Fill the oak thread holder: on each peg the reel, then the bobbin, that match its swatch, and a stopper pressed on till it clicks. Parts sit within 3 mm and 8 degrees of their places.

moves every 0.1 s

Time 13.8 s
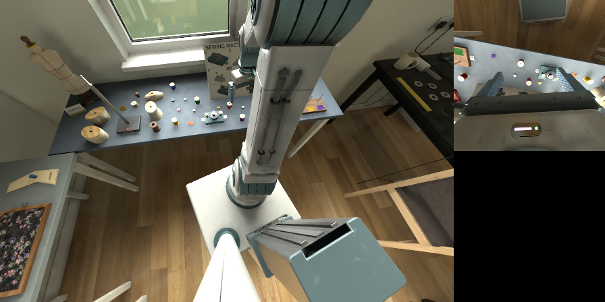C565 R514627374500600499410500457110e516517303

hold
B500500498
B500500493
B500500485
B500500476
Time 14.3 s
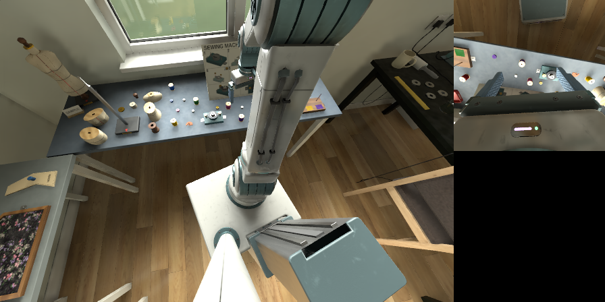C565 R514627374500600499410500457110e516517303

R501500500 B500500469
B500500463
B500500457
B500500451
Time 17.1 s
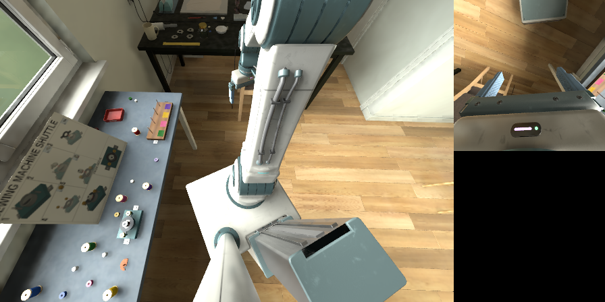C565 R514627374500600499410500457110e516517303

B500500473
B500500481
B500500488
R499500500
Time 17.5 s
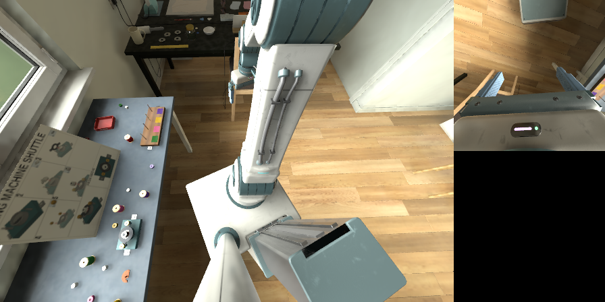C565 R514627374500600499410500457110e516517303

B502500505
B505500516
B509500528
B513500539
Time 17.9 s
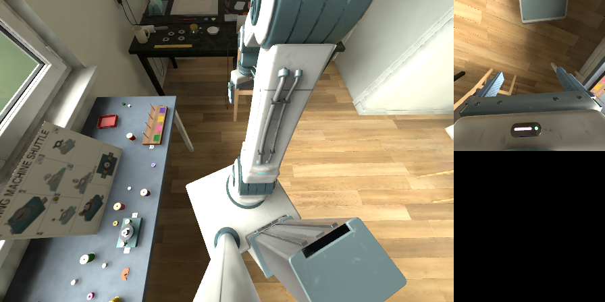C565 R514627374500600499410500457110e516517303

R499500500 B517501548
B520501556
B522501563
B524502568
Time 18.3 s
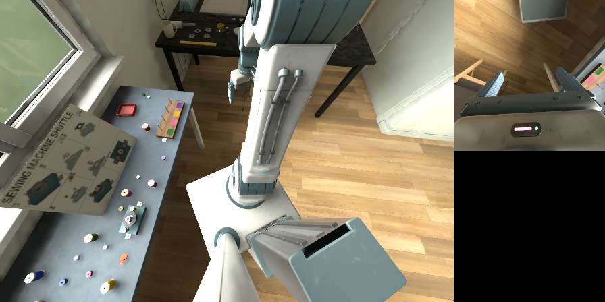C565 R514627374500600499410500457110e516517303

B526502574
R499500500 B528502577
B528502579
B528502580
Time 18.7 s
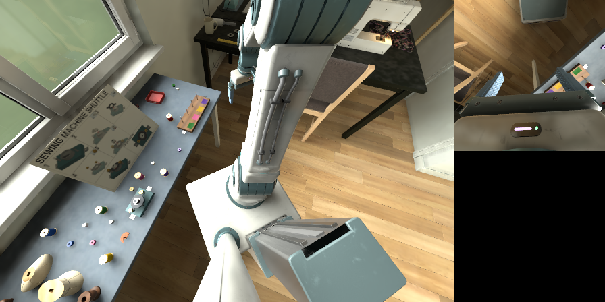C565 R514627374500600499410500457110e516517303

B528502579
B527502576
B526502572
B524502566
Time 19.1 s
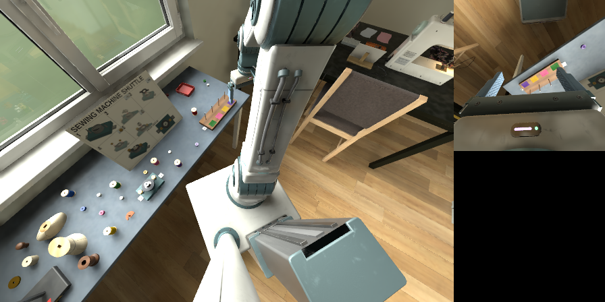C565 R514627374500600499410500457110e516517303

B521502559
B518501551
B515501542
R501500500 B512501532
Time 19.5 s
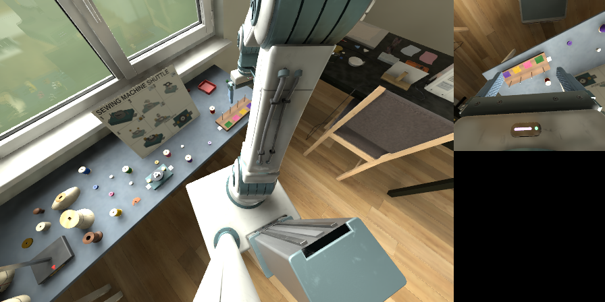C565 R514627374500600499410500457110e516517303

B508501523
B504501512
hold
R501499500
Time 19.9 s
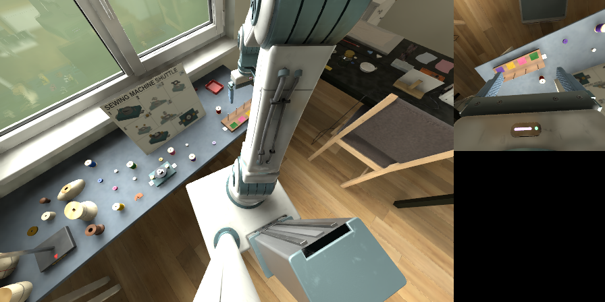C565 R514627374500600499410500457110e516517303

R501500500
hold
hold
hold
R488504495 B500500500
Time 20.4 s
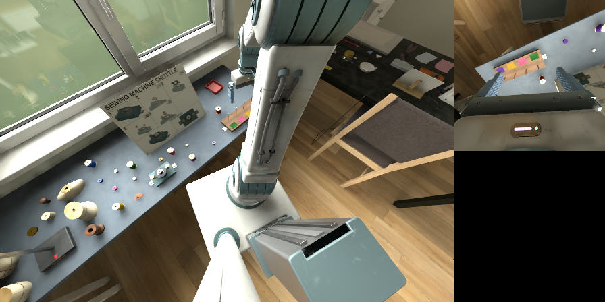C565 R514627374500600499410500457110e516517303

R475509490
R463513485500498500500
R456516483500497500500
R453518481500497500500
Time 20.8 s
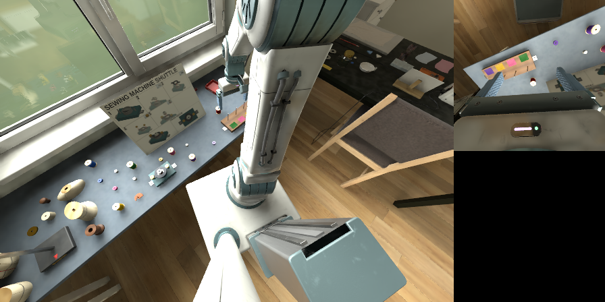C565 R500632368500600499411500455110e513517302

R452518481500497500500
R452517481500497501500
R452517481500497501500
R452518480500497501500
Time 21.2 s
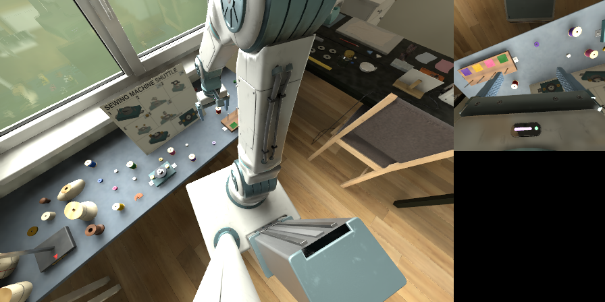C565 R479640359500600499413500451110e508518306

R452518481500497501500
R452517481500497500500
R452517481500497500460
R453517480500497501460
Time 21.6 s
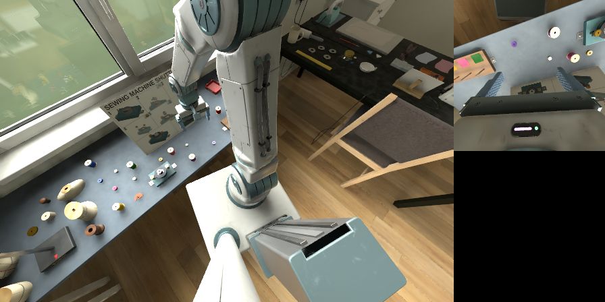C565 R459648351501600500415501447108e498521311

R453517480500497501460
R453517481500497501475
R452518481500497500500
R453518481500497500500
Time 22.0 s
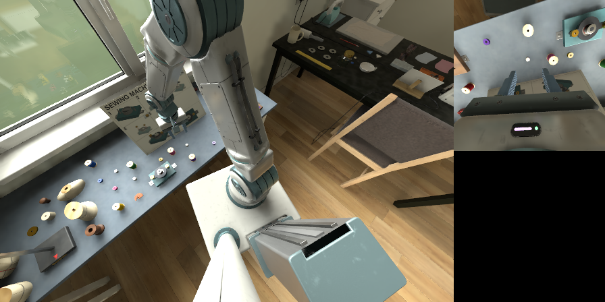C565 R439655342501600500418500443052e485527316

R453517480500496501500
R453517480500496501500
R453517481500497500500
R453518481500497500500
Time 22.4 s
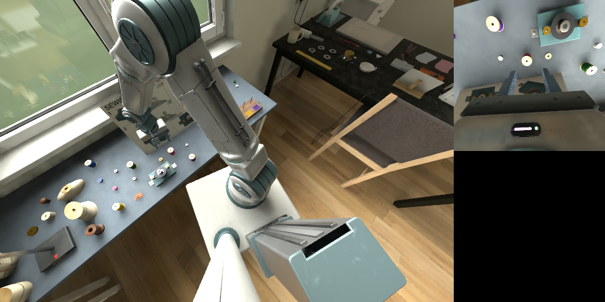C565 R421662335500600500420500439052e469535317

R454518481500497501500
R453517481500497501500
R453517481500497501500
R453517480500497500500
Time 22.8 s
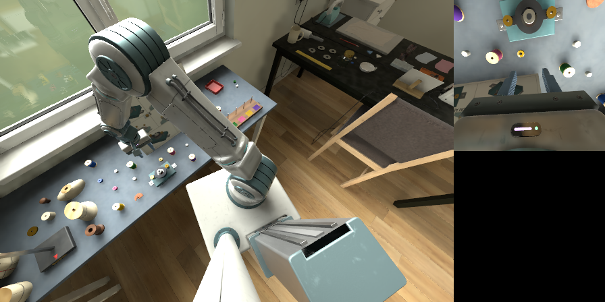C565 R398671325500600500424500435052e454546315

R454517481500497500500
R458515483500497501500
R464514485500498501500
R473510489
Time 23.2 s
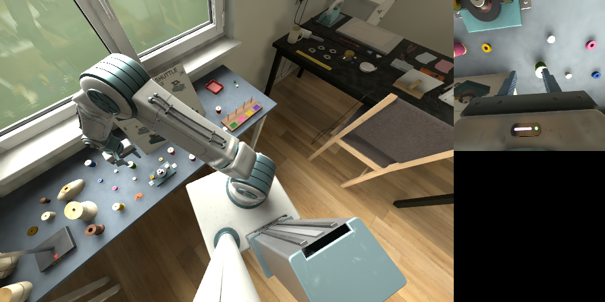C565 R380678317501600500426500433052e442558311

R482506493500499501500
R491502496
hold
R500500500500500500500
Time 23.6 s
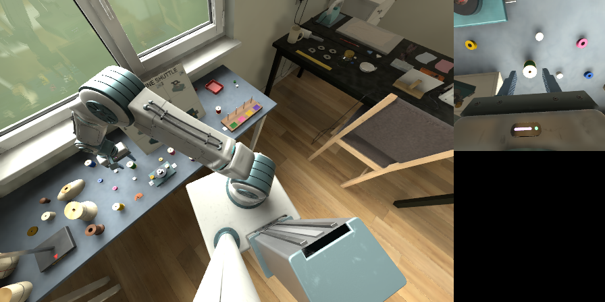C565 R375679315500600500427500432052e439561310

R501500501
R501502501
R499512501
R498521501
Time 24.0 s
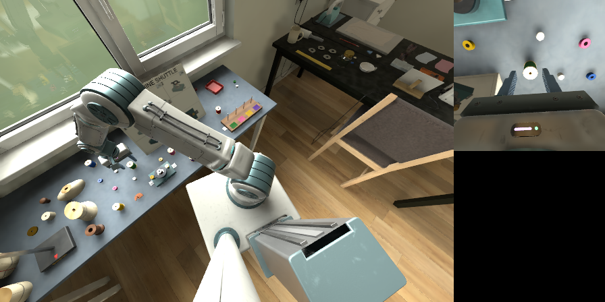C565 R374683316500600500427500432052e438563310

R498520501
R500514500
R501507500
hold
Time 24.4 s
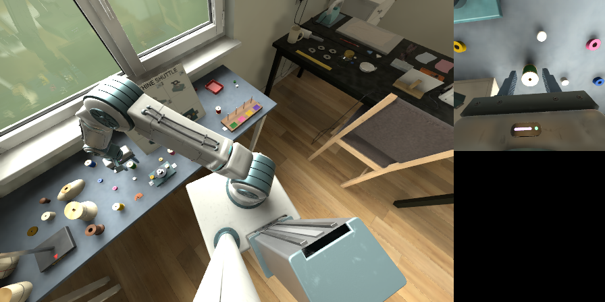C565 R374688316500600500427500432052e436567310

hold
R500499500500500500467
hold
hold
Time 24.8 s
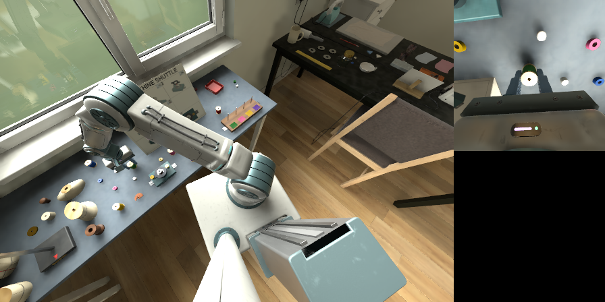C565 R374688316500600500427500432030e436567310

hold
R502498501
R509491505e508490506
R518484510e515481509
R530482518e521475512
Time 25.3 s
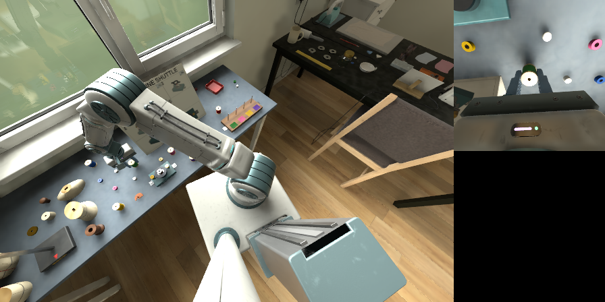C565 R378684318500600500427500432030e439563312

R540484523e525472514
R545486526e528473515
R546488527e528476515
R546490527e528479515
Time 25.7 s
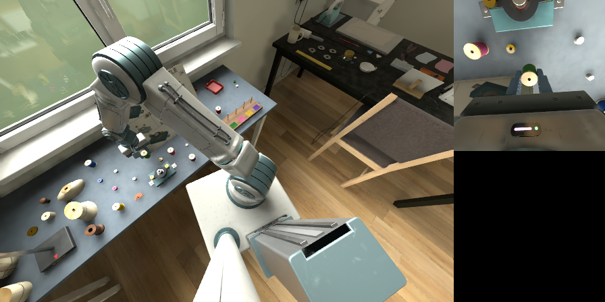C565 R396678329500600500427500432030e451551319

R546491527e528480514
R547491527e529482514
R547492527e530484514
R546493527e530486513
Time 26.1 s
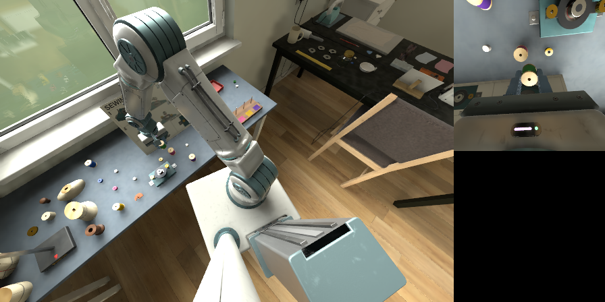C565 R416674341500600500427500432030e464543325

R546493527e530487512
R546493527e530488512
R547493527e531489512
R547494527e531491511
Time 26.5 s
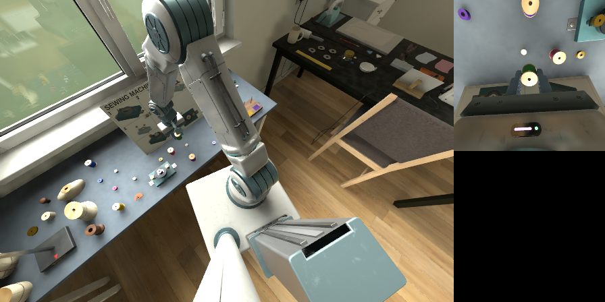C565 R436672352500600500427499432030e477538331

R547494527e531492510
R547494528e531493509
R547494527501500499500e532494509
R547494527e532495508
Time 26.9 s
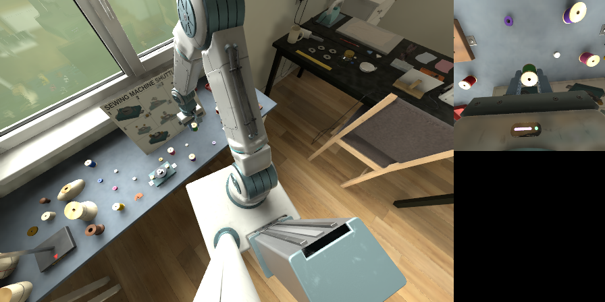C565 R454669363500600500427499432030e491535335

R547494527e531496507
R547495527
R547495527
R546495527
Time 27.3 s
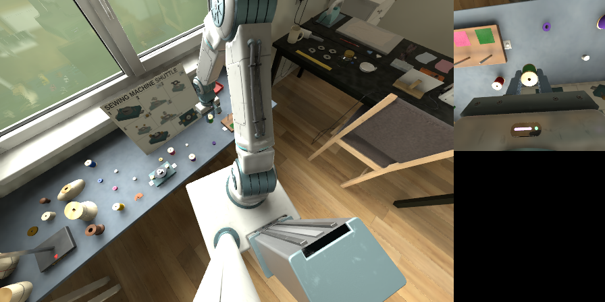C565 R476667376500600500427500432030e505534338

R545495526
R539495522
R532496518
R522498513
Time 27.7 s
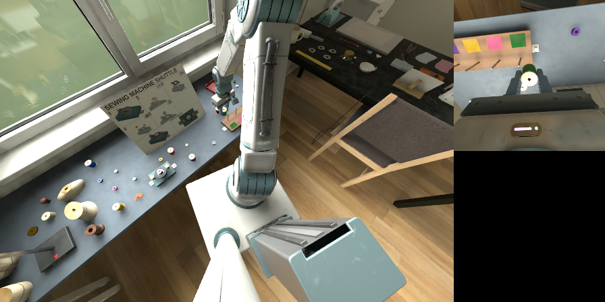C565 R493665386500600500427500432030e515534340

R514499508
R507499504
hold
hold
